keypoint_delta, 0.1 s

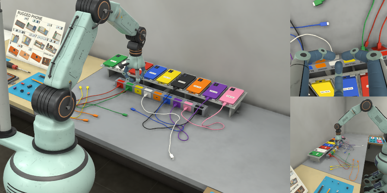R -50 910 1603, -2 100 -3, -22 3 98, 16, tips 0 -16 133, 14 8 132, -13 8 133. Base. Camera 1019, 0 53 85, 100 0 0

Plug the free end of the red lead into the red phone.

R449514511507500510494499496t500500500i500500500m500500500 B500500500
